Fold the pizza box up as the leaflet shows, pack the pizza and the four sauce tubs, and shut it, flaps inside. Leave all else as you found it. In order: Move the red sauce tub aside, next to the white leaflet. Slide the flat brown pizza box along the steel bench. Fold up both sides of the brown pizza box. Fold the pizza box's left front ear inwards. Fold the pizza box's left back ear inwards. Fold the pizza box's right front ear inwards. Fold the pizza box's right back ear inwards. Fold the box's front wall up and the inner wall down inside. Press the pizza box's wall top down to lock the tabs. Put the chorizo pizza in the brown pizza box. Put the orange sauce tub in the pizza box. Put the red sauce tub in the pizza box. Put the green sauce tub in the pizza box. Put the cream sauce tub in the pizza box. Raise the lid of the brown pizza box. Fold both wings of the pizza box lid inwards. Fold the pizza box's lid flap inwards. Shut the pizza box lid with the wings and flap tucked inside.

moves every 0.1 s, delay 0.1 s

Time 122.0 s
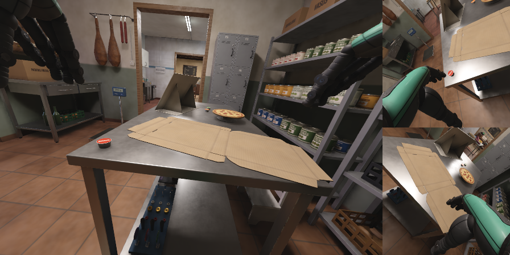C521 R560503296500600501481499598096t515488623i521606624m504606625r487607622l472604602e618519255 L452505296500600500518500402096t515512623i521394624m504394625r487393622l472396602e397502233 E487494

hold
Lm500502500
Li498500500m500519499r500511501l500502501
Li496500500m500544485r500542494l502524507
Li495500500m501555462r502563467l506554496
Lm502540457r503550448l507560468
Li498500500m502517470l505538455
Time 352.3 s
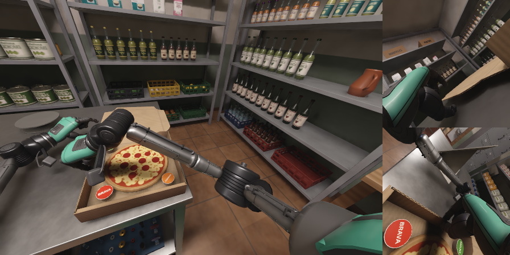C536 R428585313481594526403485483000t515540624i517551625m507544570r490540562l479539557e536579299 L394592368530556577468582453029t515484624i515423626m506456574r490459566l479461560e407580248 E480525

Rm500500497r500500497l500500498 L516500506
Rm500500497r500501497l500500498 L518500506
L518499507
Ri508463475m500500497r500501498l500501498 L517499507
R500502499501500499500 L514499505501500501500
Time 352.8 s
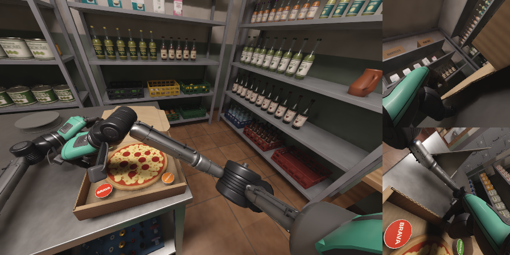C536 R428583313478594525403482484000t515540624i517551625m507544566r490541558l479540553e537579299 L401592371530557577468582452029t515484624i515423626m506456574r490459566l479461560e410581248 E480525

R498509498501500497500 L508500502503500501500
R497514498502500495500m500501499r499501499l500501499 L503500500505500502500
R496516498502500494500 L500499499506500502500
R497517498502500493500 L500498499506500502500
R497517498502500494500t507538477r500502499 L500498499506500502500
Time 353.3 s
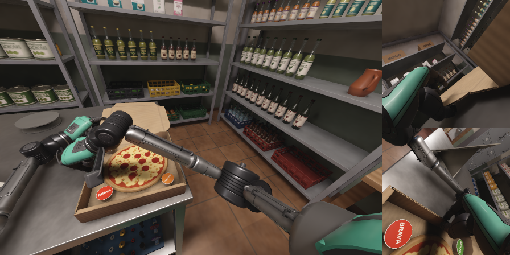C536 R428588313484595527402488483000t515540624i517551625m507544563r490542556l478541551e535579298 L405592372528553580466584457031t515485624i515423626m506456574r490459566l479461560e413583249 E480525

R498514498502500495500 L501492499508500503500t500498500e500501499
R499510498 L502482498511500504500
L501475497513500505500t500495500
Rt507537478i509462474 L501471498514500506500
L502470498513500507500t500493500
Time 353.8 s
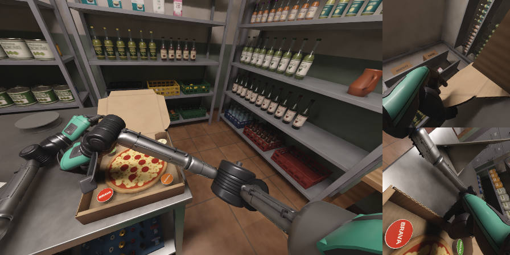C536 R427591313489595530402494483000t514540623i517551625m507545563r490543556l478541551e533578298 L404587371525541588461587470034t515488624i515423626m506456574r490459566l479461560e413585249 E480525

L503469498512501506500t500492500
L503468497511502506500t501492500
L503466496511502507500t501492500
L504465494511502508500t502493500
L505464491510503508500
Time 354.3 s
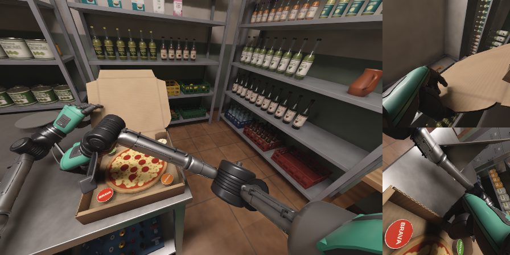C536 R427591313489595530402494483000t514540623i517551625m507545563r490543556l478541551e533578298 L405572370523525594451586489030t514484624i515423626m506456574r490459566l479461560e414584249 E480525

L506464487509503508500
L507465484509504508500t502496500e491499493
L507466482509504508500
L508465482508504508500
R499507499 L507472485506503507500t503497500
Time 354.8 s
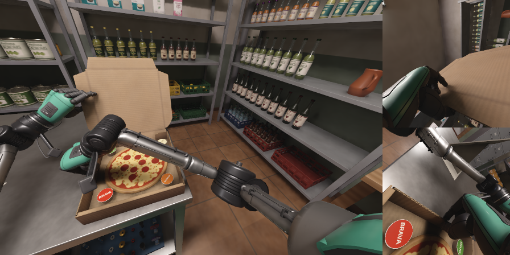C536 R427591313489595530402494483000t514540623i517551625m507545563r490543556l478541551e533578298 L408554363526512596439579506029t514483624i515422626m506456574r490459566l479461560e411584247 E480525

R499504499 L505485492i500500499
R499502499 L502495498i499500499
hold
R500502498
Li500501500
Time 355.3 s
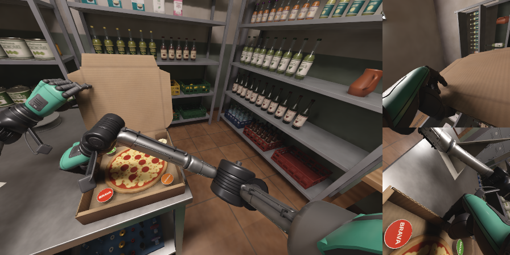C536 R427590312490595530402495483000t514540624i517551625m507545563r490543556l478541551e533578298 L410547359528509596434574512030t516484625i515422625m506456574r490459566l479461560e409584246 E480525

hold
R500499500500500500500 Lt501496499
Lt500496499
Li500501501
Lt500498500
R500499499
Li500501500
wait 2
Rt505536480i508464477 Lt500498501
R500500500t502518492i504482491
Rt500499500i500501500 Li501501500
Rt500498500i500502500 Lt501497500
Rt500498500i500502500
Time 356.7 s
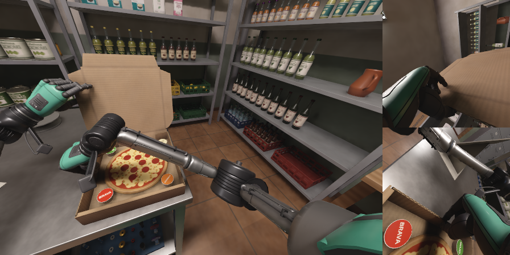C536 R427590313490595530402495483000t514539624i517551625m507545563r490543556l478541551e533578298 L410547359528509596434574512030t515485625i515422626m506456574r490459566l479461560e409584246 E480525

Rt500499500i500502500
Rt500498500i499503500 Li500501499
Rt501492500i499510500m500498503r500499502l501498502 Lt501497499
Rt501486500i499515500m500499507r500498506l501498505
Rt501483500i499519500m500500505r500498504l500499504
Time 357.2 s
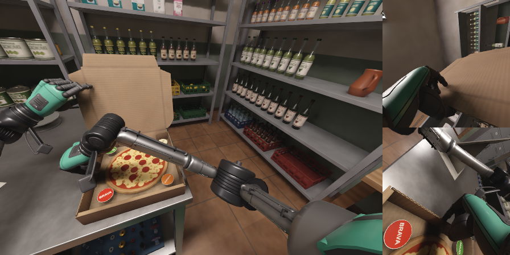C536 R427590313490595530402495483001t514534624i516557625m507544564r490543556l478541551e533578298 L410547359528509596434574512029t515484625i516422625m506456574r490459566l479461560e409584246 E480525

Rt500486500i499516500m500500503r500498506l500499503 Lt501499500
Rt500492500m499500505r500499505l500500502 Li499501500
Rt500497500
Rm500500504r500500502l501500502
Rr500500501 Lt501499500
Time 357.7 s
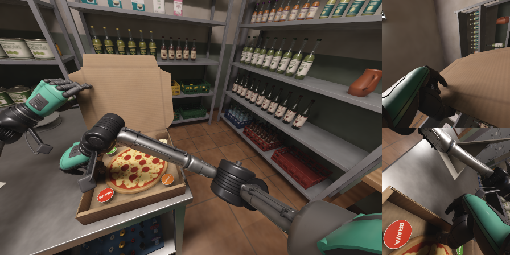C536 R427590313490595530402495483029t515516624i515578625m506543572r490540565l478539557e533578298 L410547359528509596434574512029t515483624i515423625m506456574r490459566l479461560e409584246 E480525

Rl500500502
Li500501501
R501490500
R502475500500499501500
R508464505502499503500
R517465513503498506500
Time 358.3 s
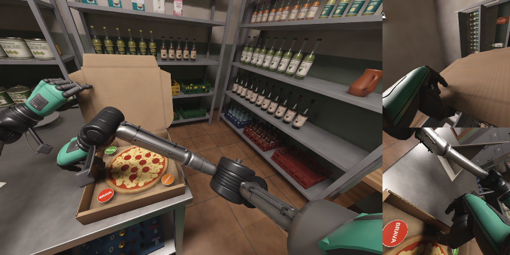C536 R427584313489595530402494483030t515516624i515578625m507543574r490540566l478539559e532576299 L410547359528509596434574512029t515484624i515423626m506456574r490459566l479461560e409584246 E480525

R527470521505497510500e532496512 Lt501499501
R533475525506496512500e542501509
R539476530507495515500 Li501500499
R545476535508494517500
R549475539509494519500
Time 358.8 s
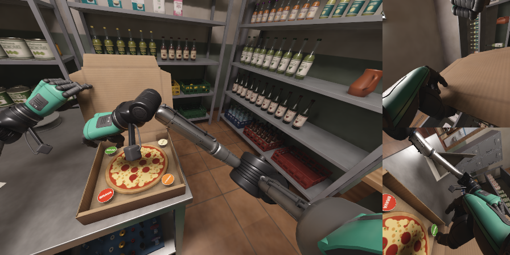C536 R442570325468587538406477475030t515516624i515578625m507543574r490540566l478539559e548575303 L410547359528509596434574512030t515485625i515423625m506456574r490459566l479461560e409584246 E480525

R550475540510494520500 Lt501498499
R550475540510494520500
R550475540510494520500 Li499499500
R549475541510494520500
R549475542510494520500
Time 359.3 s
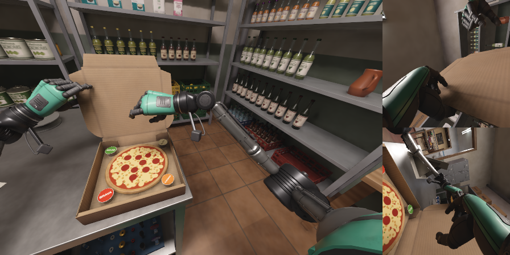C536 R466556345438563547422453460030t515516624i515578625m507543574r490540566l478539559e573580297 L410547359528509596434574512029t515484624i515422625m506456574r490459566l479461560e409584246 E480525

R549475542510494519500
R549475542510494519500
R545477545510494519500 Lt500499500
R539480550509494519500 Lt500500501
R521489556507496515500
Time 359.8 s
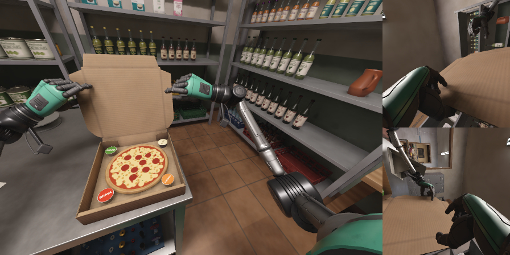C536 R490543366418531548444439443030t515516624i515578625m507543574r490540566l478539559e574583294 L410547359528509596434574512029t515484624i515422625m506456574r490459566l479461560e409584246 E480525

R498500559504498509500 Lt500499500
R485506544502499503500 Li500501501
R487505521
hold
Lt501499500
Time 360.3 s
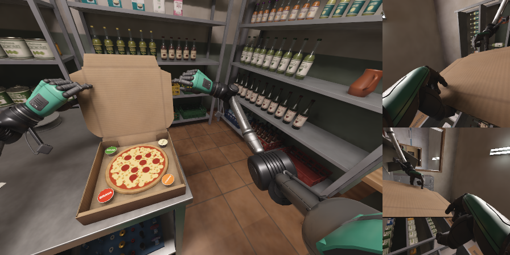C536 R490543386413518546454437438030t515516624i515578625m507543574r490540566l478539559e560572304 L410547359528509596434575512029t515484624i515422626m506456574r490459566l479461560e410584246 E480525

hold
hold
Li500500499
hold
hold
R499499499
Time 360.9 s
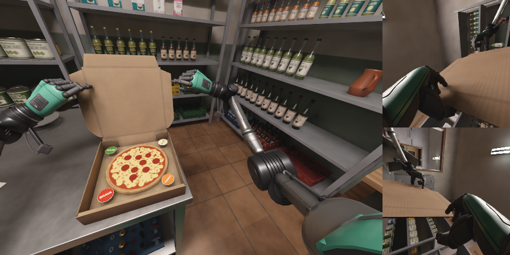C536 R490543386414519546453437438030t515516624i515578625m507543574r490540566l478539559e560573304 L410547359528509596434574512030t515484624i515423625m506456574r490459566l479461560e409584246 E480525

hold
hold
hold
R489501497
R478503495500501500500
R471503493
